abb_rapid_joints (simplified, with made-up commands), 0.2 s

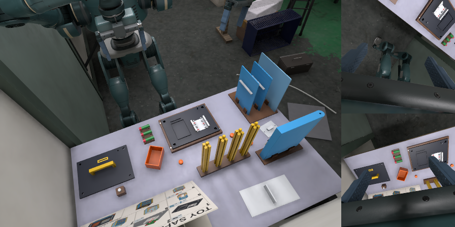R joints 123 14 -93 85 -59 97 -108, 416 -9 363, 0 0 -100, 0 100 0, 110. L joints 20 105 -5 106 122 -89 40, 357 413 302, 13 -29 -95, 39 -86 32, 110. Torso joints 363. Base. Camera 998 -7 768, -57 11 -81, 32 94 -10
T_ROB_R: MoveAbsJ [122.7,14.1,-93.4,84.8,-58.7,97.4,-108.2], v10, fine, tool0;
T_ROB_R: g_MoveTo 110.0;
T_ROB_L: MoveAbsJ [20.2,104.8,-5.0,106.3,122.4,-89.2,40.3], v10, fine, tool0;
T_ROB_L: g_MoveTo 110.0;
Set_torso [362.8];
Set_base [0.0,0.0,0.0];

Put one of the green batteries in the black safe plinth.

T_ROB_R: MoveAbsJ [122.8,14.1,-93.3,84.7,-58.7,97.5,-108.2], v10, fine, tool0;
T_ROB_L: MoveAbsJ [29.4,99.6,-12.6,106.6,122.6,-90.6,42.5], v200, fine, tool0;
Set_torso [361.9];
